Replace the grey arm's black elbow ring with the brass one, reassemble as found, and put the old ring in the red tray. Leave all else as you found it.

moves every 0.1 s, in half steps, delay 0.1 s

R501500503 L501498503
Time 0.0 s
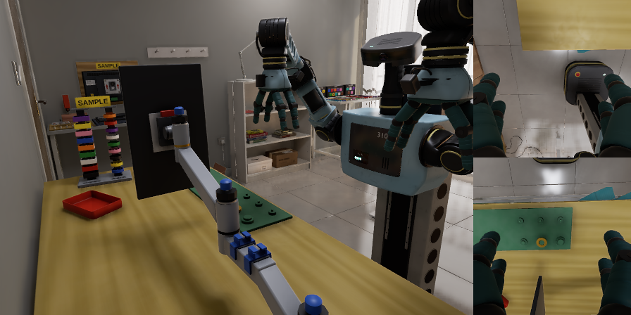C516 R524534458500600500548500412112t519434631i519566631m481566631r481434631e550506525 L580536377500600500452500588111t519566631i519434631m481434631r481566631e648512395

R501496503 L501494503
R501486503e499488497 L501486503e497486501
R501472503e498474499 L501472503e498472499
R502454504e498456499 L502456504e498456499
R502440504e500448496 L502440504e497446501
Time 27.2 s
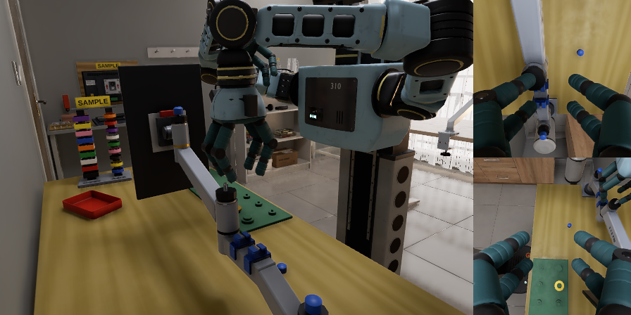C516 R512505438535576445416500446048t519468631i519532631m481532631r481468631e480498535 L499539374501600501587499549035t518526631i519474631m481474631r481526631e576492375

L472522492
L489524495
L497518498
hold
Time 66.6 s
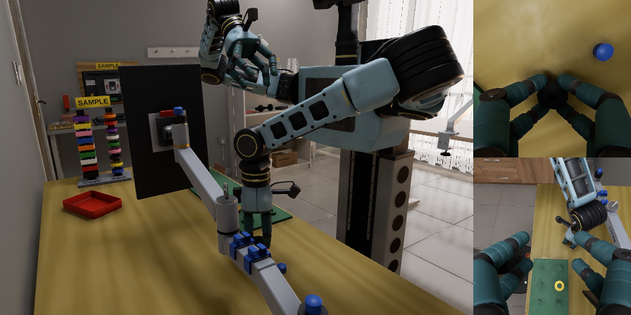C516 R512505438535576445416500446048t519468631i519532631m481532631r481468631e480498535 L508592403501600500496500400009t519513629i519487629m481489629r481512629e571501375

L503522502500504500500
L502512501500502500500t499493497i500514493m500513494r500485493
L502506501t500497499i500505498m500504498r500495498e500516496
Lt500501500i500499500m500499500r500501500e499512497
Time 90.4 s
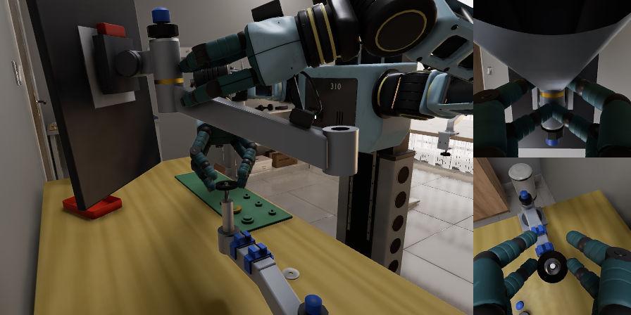C516 R494541370511568428401500484031t519476631i519523631m481525631r481475631e497511487 L487503346407528522477499403025t520520629i519479631m481495624r481505624e606509364

hold
hold
Rr500508498
Rm500493498
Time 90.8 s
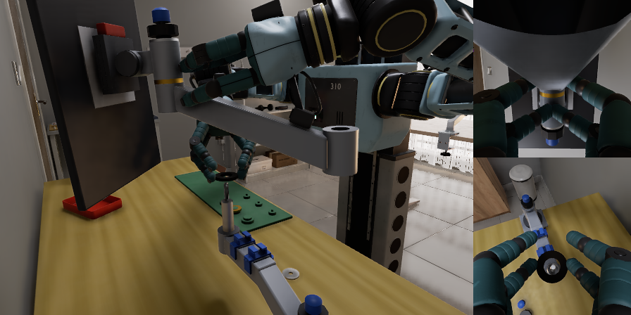C516 R494538370511568428401500484031t519476631i519523631m481525631r481475631e497510486 L487503346407528522477499403025t520520629i519479631m481495624r481505624e606509364

hold
Rr500509498
R501492510
R496488514499502502500m500492498
R484486530497504501500e482488522
R468486546497508501500e467490538
R446490570497510501500r500509498e449494565
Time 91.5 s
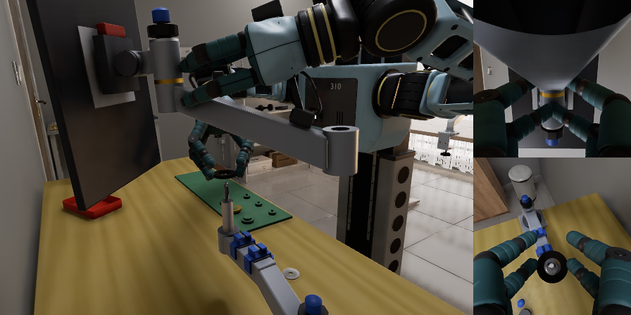C516 R493537371511568427401500485031t519476631i519523631m481525631r481475631e496509488 L487503346407528522477499403025t520520629i519479631m481495624r481505624e606509364

R429498590497514501500e440502580
R416504608498516499500m500491499e437502595
R409510615497516498500r500510498
R405512620496518500500
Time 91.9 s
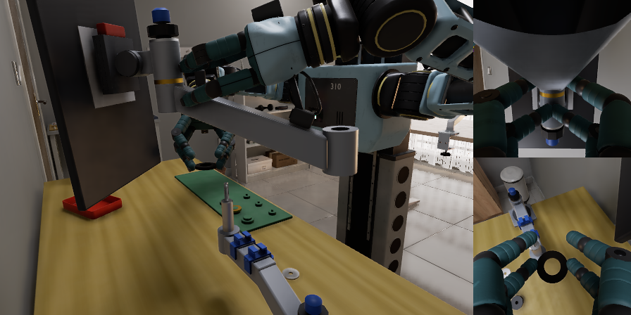C516 R483536382505567426400499492031t519476631i519523631m481525631r481475631e487508500 L487503346407528522477499403025t520520629i519479631m481495624r481505624e606509364

R403514621496518500500m500491498
R403516621497518501500r500510497e467514605
R403516621497518501500e475516603
R401516620497518501500m500490497e483516598
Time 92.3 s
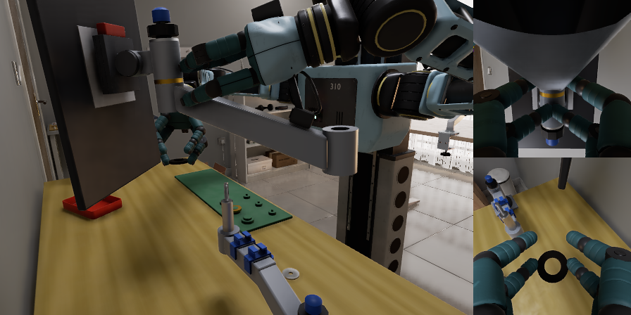C516 R467539400498565424400500502031t519476631i519523631m481525632r481476631e479510518 L487503346407528522477499403025t520520629i519479631m481495624r481505624e606509364

R401518620497518501500e489520592
R400526614496520500500e494524584
R399534607496522500500
R396544597496526500500m500489497
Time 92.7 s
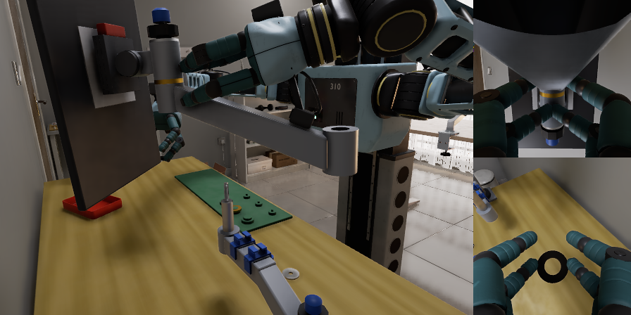C516 R451542417491563423401500512031t519476631i519523631m481525631r481476631e477513535 L487503346407528522477499403025t520520629i519479631m481495624r481505624e606509364

R394554589494528501500
R393562584494528501500
R392568581493530503500
R392568578493530503500e505530522
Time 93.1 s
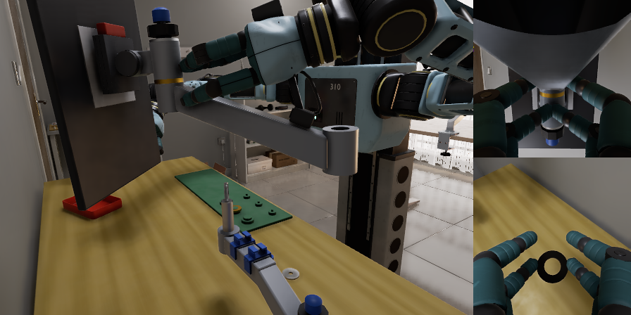C516 R434550431480561423403500525031t519476631i519523631m481525631r481475631e477518544 L487503346407528522477499403025t520520629i519479631m481495624r481505624e606509364

R392568578495532504500
R393564579495532504500
R396562579495532504500r500511497
R396556579495530504500m500489496
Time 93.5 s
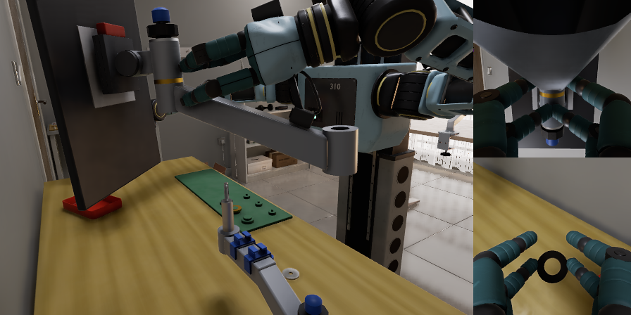C516 R416561443467559426409500541031t519476631i519523631m481525631r481475631e478522548 L487503346407528522477499403025t520520629i519479631m481495624r481505624e606509364

R399554578495530504500
R399550578495530504500
R403550576495532504500m500488497
R410544571495530504500
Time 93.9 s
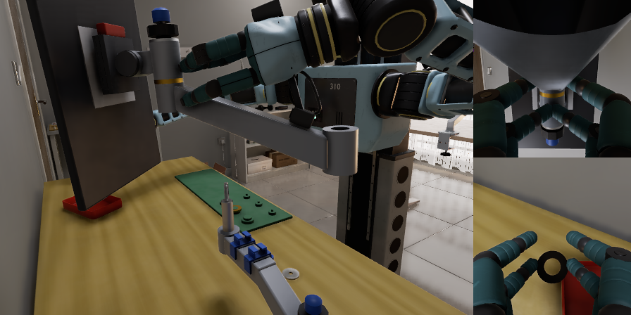C516 R399570455455556431416500555031t519476631i519523631m481525631r481475631e478528547 L487503346407528522477499403025t520520629i519479631m481495624r481505624e606509364

R420538563495526504500
R437528550495520504500
R458520537496514502500
R478510524r500512497
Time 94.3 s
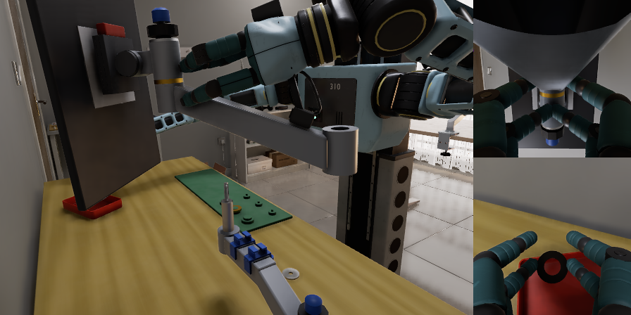C516 R385577464445554436425500566031t519476631i519523631m481525631r481475631e479533543 L487503346407528522477499403025t520520629i519479631m481495624r481505624e606509364

R491502514499506502500
Rm500488498
hold
hold
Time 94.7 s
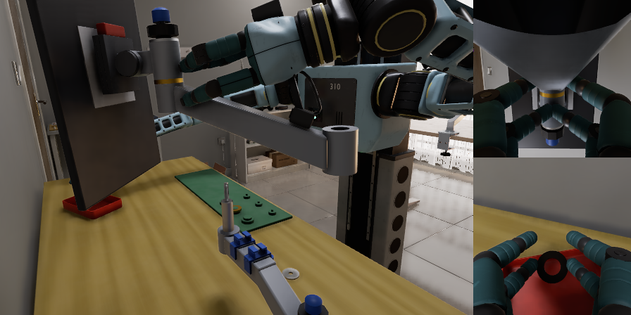C516 R382579467442553438427500569031t519476631i519523631m481525631r481475631e479534541 L487503346407528522477499403025t520520629i519479631m481495624r481505624e606509364

Rm500487497
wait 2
R508496503
R509496501
Rr500513497
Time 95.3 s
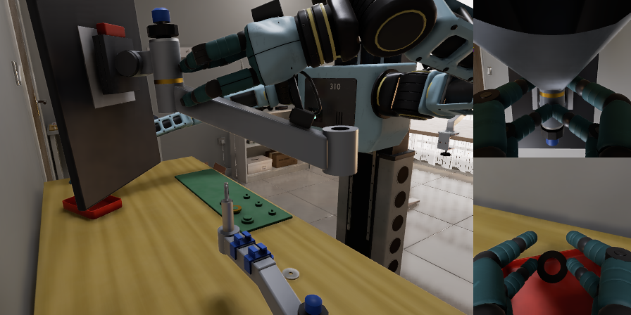C516 R382579467441553439428500569031t519476631i519523631m481524631r481475631e479534541 L487503346407528522477499403025t520520629i519479631m481495624r481505624e606509364

hold
Rm500487496
R504494505
Rr500513496
